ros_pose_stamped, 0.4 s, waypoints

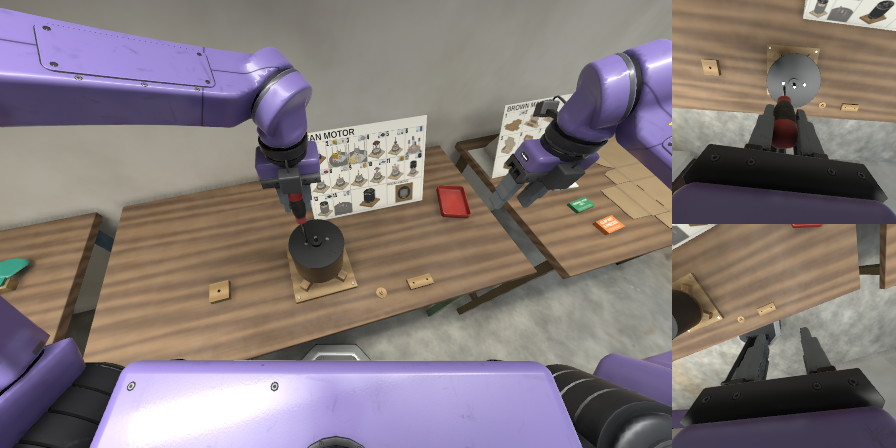R 406 -340 362, -1 0 -100, 7 -100 0, 46. L 403 76 355, 0 0 -100, 16 -99 0, 29. Base. Head 0 57. Camera 120 0 719, 54 0 -84, 0 -100 0
right_pose: {position: {x: 0.4062, y: -0.3396, z: 0.3615}, orientation: {x: 0.999, y: 0.035, z: -0.004, w: 0.001}}
right_gripper: {position: 0.0455}
left_pose: {position: {x: 0.4032, y: 0.0758, z: 0.3551}, orientation: {x: -0.997, y: -0.079, z: 0.000, w: 0.002}}
left_gripper: {position: 0.0289}
base: {forward: 0.0000, left: 0.0000, turn_left: 0.000}
head: {pan: 0.002, tilt: 1.001}

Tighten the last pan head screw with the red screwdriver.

right_pose: {position: {x: 0.4060, y: -0.3394, z: 0.3616}, orientation: {x: 0.999, y: 0.035, z: -0.004, w: 0.001}}
left_pose: {position: {x: 0.4031, y: 0.0750, z: 0.3564}, orientation: {x: -0.855, y: -0.519, z: -0.005, w: 0.003}}
left_gripper: {position: 0.0000}
head: {pan: 0.002, tilt: 0.999}
